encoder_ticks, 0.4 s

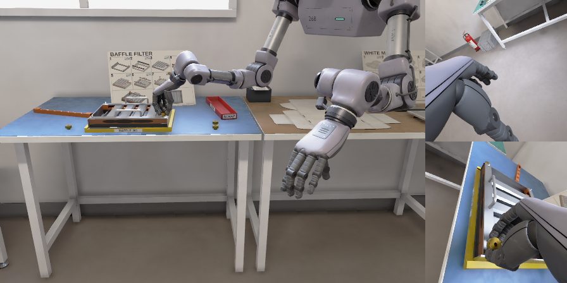R joints 21 0 80 -30 -79 54, 567 -356 856, -1 0 -100, 58 -81 0, 18, tips 15 30 124, 22 62 125, 5 63 125, -12 57 122, -30 58 110. L joints 22 22 84 23 -70 -2, 594 425 885, 0 0 -100, -100 0 0, 96, tips 15 12 123, 26 -105 124, 5 -106 125, -16 -106 122, -40 -102 103. Torso joints 480. Base. Camera 1141 883 1225, -51 -79 -34, -84 54 1
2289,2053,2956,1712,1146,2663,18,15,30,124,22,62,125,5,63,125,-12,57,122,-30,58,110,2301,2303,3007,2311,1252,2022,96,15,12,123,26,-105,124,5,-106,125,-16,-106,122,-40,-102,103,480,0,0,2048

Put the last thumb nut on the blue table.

2224,2170,3085,2090,1244,2179,3,16,45,119,21,54,122,5,58,124,-12,57,122,-30,57,109,2301,2301,3007,2309,1252,2022,96,15,12,123,26,-105,124,5,-106,125,-16,-106,122,-40,-102,103,480,0,0,2048
